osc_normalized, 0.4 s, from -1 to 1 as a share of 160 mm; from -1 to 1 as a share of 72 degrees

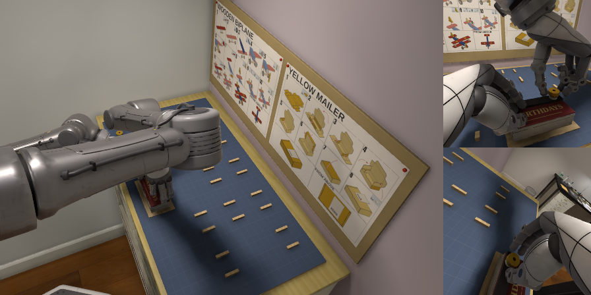R 486 -9 75, 0 0 -100, -26 -97 0, 30, tips 15 28 134, 26 74 135, 7 75 135, -11 44 72. L 469 88 63, 10 -64 -76, -96 15 -25, 7, tips 17 -39 134, 26 -63 135, 7 -63 135, -11 -44 72. Base. Camera 223 -576 868, 45 55 -70, 81 -58 7

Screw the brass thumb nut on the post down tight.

[-0.001, -0.001, 0.002, 0.003, -0.004, -0.024, 0.58, 0.005, 0.024, 0.000, -0.001, -0.039, 0.000, 0.000, -0.036, -0.003, 0.000, 0.000, 0.000, 0.000, 0.000, 0.000, 0.000, 0.000, 0.000, 0.65, 0.000, 0.007, -0.001, 0.000, 0.000, 0.000, 0.000, 0.000, 0.000, 0.000, 0.000, 0.000, 0.000, 0.000, 0.000]
